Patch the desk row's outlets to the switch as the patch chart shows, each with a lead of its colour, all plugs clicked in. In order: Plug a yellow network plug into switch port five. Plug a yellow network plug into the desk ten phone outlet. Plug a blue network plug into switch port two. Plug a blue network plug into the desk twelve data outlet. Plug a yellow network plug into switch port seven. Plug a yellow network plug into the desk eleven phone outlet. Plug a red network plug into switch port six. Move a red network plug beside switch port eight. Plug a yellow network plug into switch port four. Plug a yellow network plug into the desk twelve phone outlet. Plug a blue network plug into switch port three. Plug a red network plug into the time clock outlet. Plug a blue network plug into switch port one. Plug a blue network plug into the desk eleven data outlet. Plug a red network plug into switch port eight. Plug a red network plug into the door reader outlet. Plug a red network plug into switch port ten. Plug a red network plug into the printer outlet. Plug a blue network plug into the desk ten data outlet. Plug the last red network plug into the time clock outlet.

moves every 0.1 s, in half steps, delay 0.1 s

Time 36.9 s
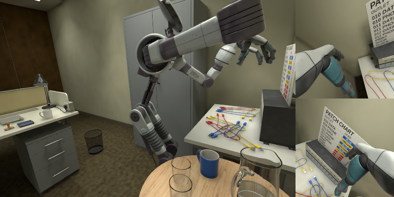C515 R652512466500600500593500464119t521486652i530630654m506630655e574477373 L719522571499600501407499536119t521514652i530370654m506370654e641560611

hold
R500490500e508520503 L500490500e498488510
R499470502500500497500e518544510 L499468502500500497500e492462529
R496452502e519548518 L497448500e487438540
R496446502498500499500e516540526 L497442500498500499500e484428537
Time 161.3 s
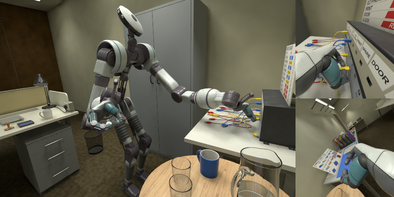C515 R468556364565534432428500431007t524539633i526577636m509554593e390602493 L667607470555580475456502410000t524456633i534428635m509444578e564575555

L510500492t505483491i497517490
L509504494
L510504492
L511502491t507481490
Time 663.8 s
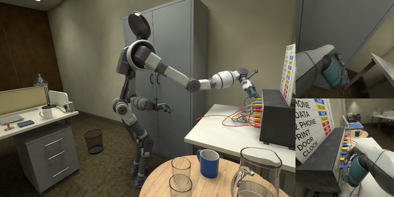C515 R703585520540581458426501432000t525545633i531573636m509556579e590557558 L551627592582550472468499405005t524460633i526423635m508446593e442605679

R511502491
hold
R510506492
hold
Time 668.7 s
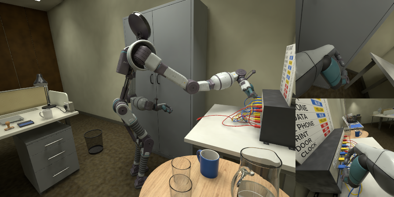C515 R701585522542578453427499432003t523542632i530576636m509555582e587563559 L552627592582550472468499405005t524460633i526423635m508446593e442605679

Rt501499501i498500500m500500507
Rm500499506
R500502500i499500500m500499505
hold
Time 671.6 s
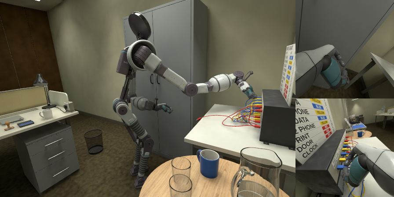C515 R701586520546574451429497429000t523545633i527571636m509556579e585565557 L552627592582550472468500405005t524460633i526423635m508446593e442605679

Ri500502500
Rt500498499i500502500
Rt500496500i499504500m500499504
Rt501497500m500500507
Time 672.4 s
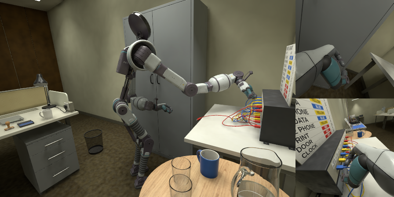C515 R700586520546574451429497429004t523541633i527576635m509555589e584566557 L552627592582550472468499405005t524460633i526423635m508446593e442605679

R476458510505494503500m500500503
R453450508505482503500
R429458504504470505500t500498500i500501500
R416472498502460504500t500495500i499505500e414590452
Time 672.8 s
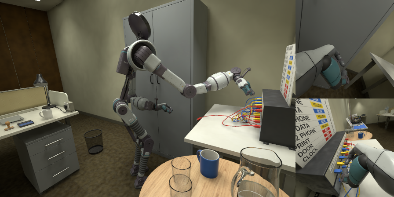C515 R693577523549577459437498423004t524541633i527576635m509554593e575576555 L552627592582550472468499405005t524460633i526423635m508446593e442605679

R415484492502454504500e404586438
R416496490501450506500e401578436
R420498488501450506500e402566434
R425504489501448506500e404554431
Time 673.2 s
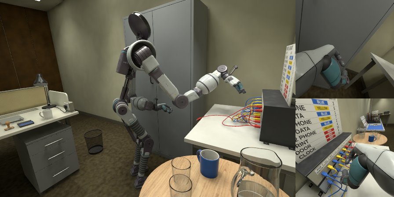C515 R675574522557579479467499405011t524536633i526581635m509554593e554593541 L552627592582550472468499405005t524460633i526423635m508446593e442605679

R433504487501448506500e411542428
R442506489501446506500e417532427
R449508489500446507500e422522426
R454508490500446507500e428514425
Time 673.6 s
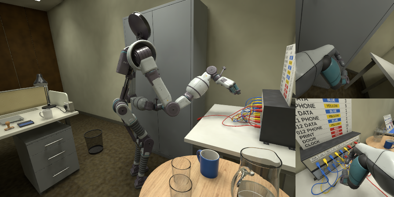C515 R661575521558582503507499400011t524536633i526581635m509554593e536600526 L552627592582550472468499405005t524460633i526423635m508446593e442605679

R458510490500446507500e431508420
R460512491500446507500e434502420
R462510491501444506500e438494420
R464512492501444506500e440488419
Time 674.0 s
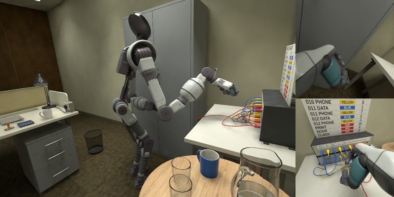C515 R651577520548585523546499411011t524536633i526581635m509554593e521601509 L552627592582550472468499405005t524460633i526423635m508446593e442605679

R465514495498446506500e444482419
R463514496497446508500e453476421
R464516499498446510500e463472423
R464516499499448512500e473468427
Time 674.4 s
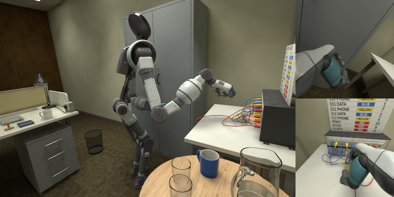C515 R642580520530588537578500437011t524536633i526581635m509554593e511596492 L552627592582550472468499405005t524460633i526423635m508446593e442605679

R466516500498448513500
R466518503495448514500
R465520505494450513500
R464522506493450510500
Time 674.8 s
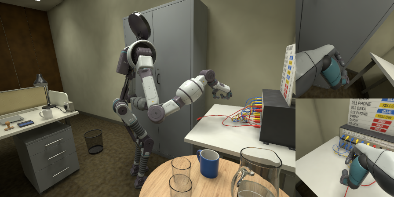C515 R633584522506591541596507471011t524536633i526581635m509554593e508588478 L552627592582550472468499405005t524460633i526423635m508446593e442605679

R463522508491448509500
R464526509489448509500
R463530511489450509500
R462534513488452506500
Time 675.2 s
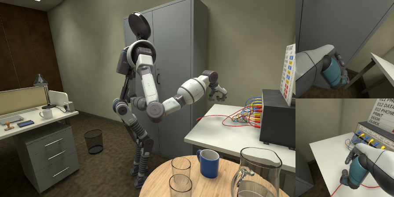C515 R624589524486594531599512509011t524536633i526581635m509554593e508580467 L552627592582550472468500405005t524460633i526423635m508446593e442605679

R458540515487452505500
R456550518483452503500
R455556520483454500500
R452566520481458496500e482490487
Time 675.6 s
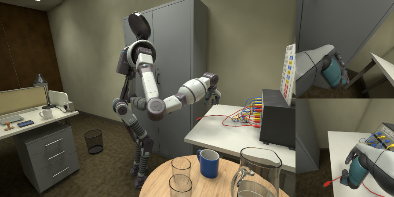C515 R614599527475596512589517542011t524536633i526581635m509554593e507574461 L552627592582550472468500405005t524460633i526423635m508446593e442605679

R451570522480462493500
R453568521480468491500
R463560518482474490500
R471548514487482491500
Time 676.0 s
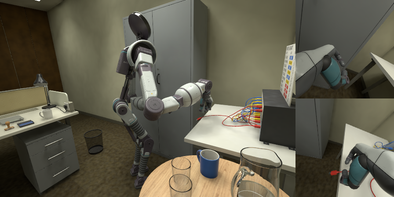C515 R604614531480598491576521562011t524536633i526581635m509554593e502573459 L552627592582550472468500405005t524460633i526423635m508446593e442605679

R479534510491488491500
R488518506
hold
R500500500500500500500
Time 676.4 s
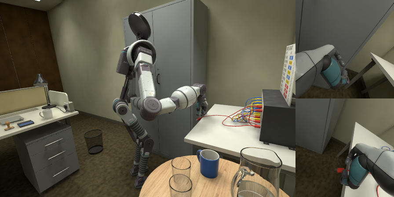C515 R601620532486598484572521566011t524536633i526581635m509554593e499573459 L552627592582550472468500405005t524460633i526423635m508446593e442605679

hold
R498502499
R495512497500502510500
R493520493500504517500
R496522492500504514500
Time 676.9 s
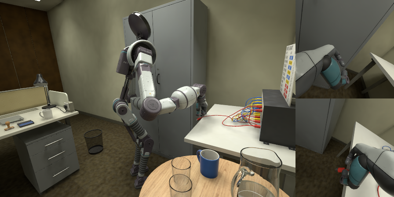C515 R599621532481597485572524565011t524536633i526581635m509554593e501572459 L551627592582550472468500405005t524460633i526423635m508446593e442605679

R496518495t500502500i500498500
R497514498
R497516498t501504499i501497499m500500498
Rt501506498i501495498m500499496
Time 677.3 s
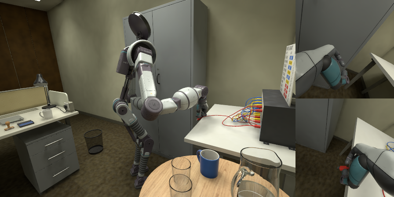C515 R599623531478596485572526565009t524538633i526579635m509554593e501573459 L551627592582550472468499405005t524460633i526423635m508446593e442605679

Ri501495498
R495514497t499498501i499501501m500500502
hold
hold
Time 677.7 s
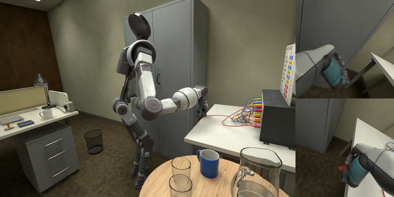C515 R599624531479597485572526565004t524541632i526577635m509553591e500573459 L551627592582550472468499405005t524460633i526423635m508446593e442605679

Ri500501500m500502503
R498512499496498502500t500499500
R500504500491494491500m499502502
R500498503487490481500e487500498
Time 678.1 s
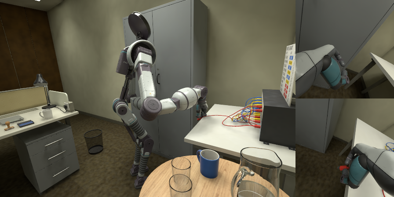C515 R599624531481597484572525565008t524538633i526578635m509554593e499572459 L551627592582550472468499405005t524460633i526423635m508446593e442605679

R498498503479486473500
R496504502476484471500m500500499
R493508500478486472500m500499499
R492510501481488475500
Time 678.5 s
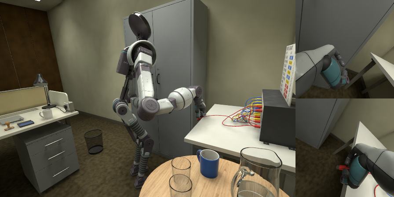C515 R600624530503595469569521569009t524538633i526579635m508555594e493572458 L552627592582550472468500405005t524460633i526423635m508446593e442606679

R492510501488490482500m500499499
R496508499494492488500
hold
R497502500498500499500
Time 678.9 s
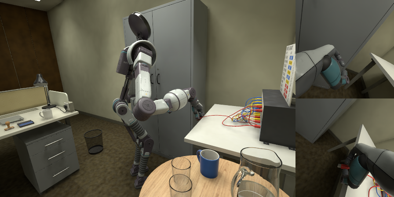C515 R599626530516591462567518572008t524538633i526579635m508554593e489572457 L552627592582550472468500405005t524460633i526423635m508446593e442606679

R500500500
hold
Rt500501500i500499500
Rt500504500i500496500
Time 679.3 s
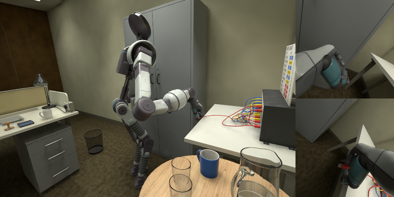C515 R599626530516591461567519572008t524538633i526579635m508554593e489572458 L552627592582550472468500405005t524460633i526423635m508446593e442606679

Rt500505500i500495500
Ri500495500
Rt500499500i500498500
Rt501503498i501495498m500500499
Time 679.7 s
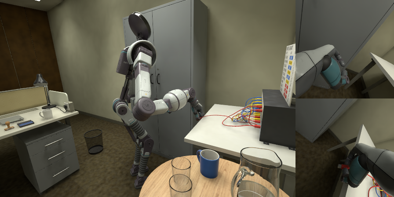C515 R599626530516591461567519572002t524542633i527574636m508554593e489572458 L552627592582550472468500405005t524460633i526423635m508446593e442606679

Rt502511494i502489494m501500496
Rt503518490i504484490
Ri503485491m500500496
Rt502519491i502483491m500500496
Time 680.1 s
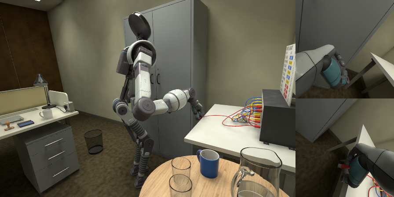C515 R599626530516591461567519572000t525543632i531572634m509554589e489572458 L552627592582550472468500405005t524460633i526423635m508446593e442606679

Rm500500496
Rm500500496
Rm500500496
hold
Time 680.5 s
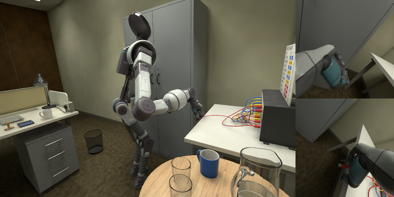C515 R599626530516591461567519572000t524543633i527572635m509554584e489572458 L552627592582550472468500405005t524460633i526423635m508446593e442606679

R500488500503504500500m500500496
R503470500507512500500
R514456505513524499500
R526450508518534498500m500502499
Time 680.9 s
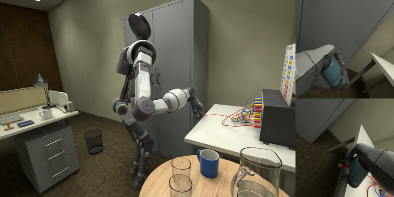C515 R599622530514592464572516568000t524543633i527572635m509554580e489574460 L552627592582550472468500405005t524460633i526423635m508446593e442606679

R535456512521540498500
R542466517522544496500
R547476520522544496500
R550482523521542498500
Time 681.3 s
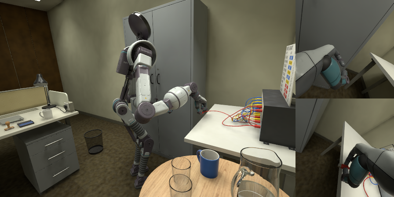C515 R607613534506597477590504544001t524543633i527572635m509556579e491586473 L552627592582550472468500405005t524460633i526423635m508446593e442606679

R550490523521542498500e523558589
R547494523522544496500e518556593
R547500523522544496500e519550591
R548504522522542496500e522544591
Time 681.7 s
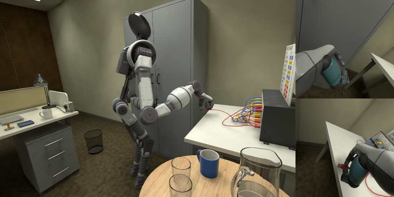C515 R618611539503600493599498512001t524543633i527572635m509556579e496598493 L552627592582550472468500405005t524460633i526423635m508446593e442606679

R554506521521542495500e525538593
R558510521519542497500e531532592
R560514522519540497500
R561518521519538497500
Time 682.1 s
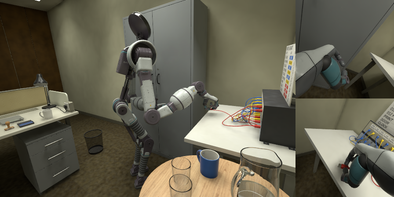C515 R630613545505599509598497480001t524543633i527572635m509556579e503605513 L552627592582550472468500405005t524460633i526423635m508446593e442605679

R553526518517534497500
R542532517512528496500e517508546
R526532511507520497500e509498501
R514530505504512498500e501496488
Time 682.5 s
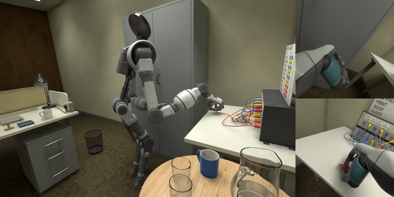C515 R641619549509598520591500458001t524543633i527572635m509556579e508607523 L552627592582550472468499405005t524460633i526423635m508446593e442605679

R507518500
hold
hold
hold
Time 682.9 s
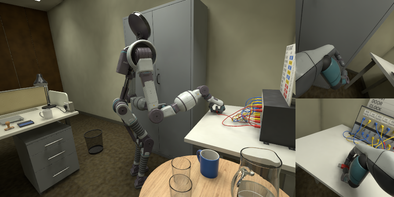C515 R642621550511597520589500454001t524543633i527572635m509556579e508607522 L551627592582550472468500405005t524460633i526423635m508446593e442605679

R500502500t503516492i503485492
Rt501507497i501494497
Rt500499500i499500500
Ri499501500
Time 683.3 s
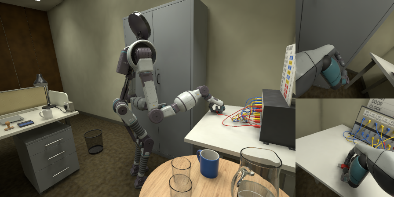C515 R642622550511597520589500454001t524543633i528572635m509556579e508607522 L552627592582550472468500405005t524460633i526423635m508446593e442605679

Rt500499500
Rt500499500i500501500
Rt500497500i500502500
Rt500496500i499503500
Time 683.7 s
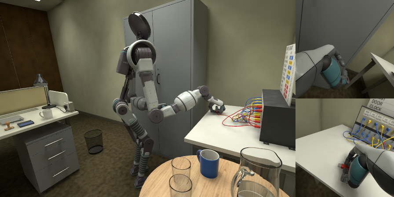C515 R642622550511597520589500454004t524541633i527575635m509556579e508607522 L552627592582550472468500405005t524460633i526423635m508446593e442605679

Rt500496500
hold
hold
R500500500508502496500
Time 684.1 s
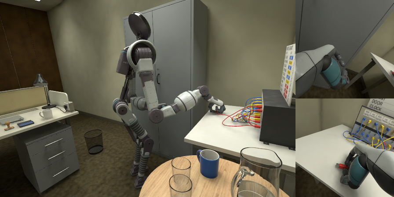C515 R642622550511597520589500454009t524537632i526577635m509556579e508607522 L552627592582550472468500405005t524460633i526423635m508446593e442605679

R500498497516504491500
R498498496524504487500t500501501m500499506e467500474
R498498496530504482500m500498508e457496457
R496500495535504481500t500502500i500501500m500498509
